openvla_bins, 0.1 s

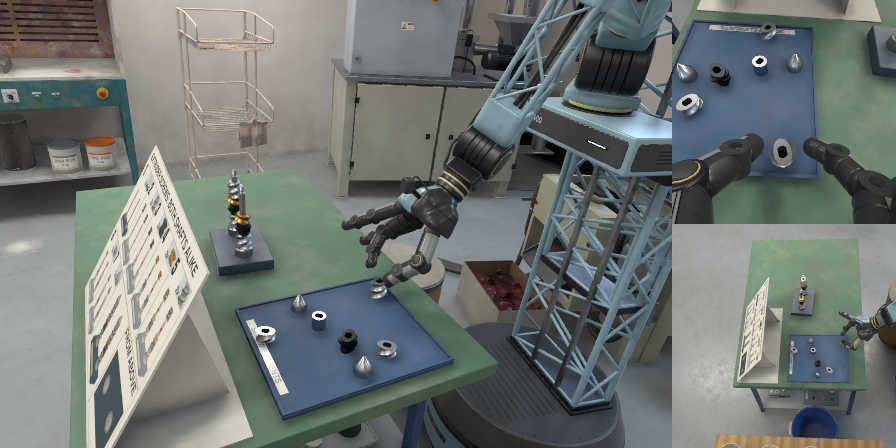R 88 78 866, -64 76 7, -43 -44 79, 40, tips 0 -33 175, 30 124 158, 0 30 178, -30 121 161. Camera 532, 6 -89 -46

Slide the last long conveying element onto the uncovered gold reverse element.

128 132 131 128 128 128 66 128 128 128 128 128 128 128 128 128 128 128 128
